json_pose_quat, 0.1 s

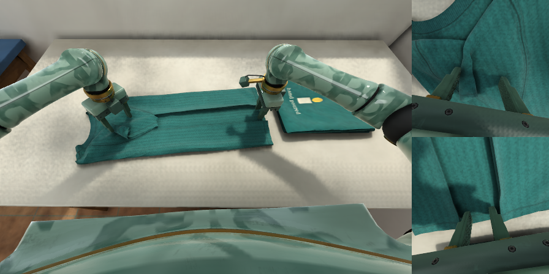R 499 -219 825, 0 0 -100, 100 4 0, 30. L 472 278 839, -8 7 -99, 79 -61 -10, 67. Base. Camera 148 -4 1310, 46 -2 -89, -5 -100 0
{"right": {"position": [0.499, -0.219, 0.825], "rotation": [0.002, 0.692, 0.722, 0.001], "gripper": 0.030}, "left": {"position": [0.472, 0.278, 0.839], "rotation": [0.046, -0.896, -0.441, 0.019], "gripper": 0.067}, "base": [0.000, 0.000, 0.000]}

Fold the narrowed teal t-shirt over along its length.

{"right": {"position": [0.494, -0.220, 0.834], "rotation": [0.005, 0.707, 0.707, 0.003], "gripper": 0.033}, "left": {"position": [0.462, 0.279, 0.839], "rotation": [0.052, -0.890, -0.453, 0.022], "gripper": 0.063}}
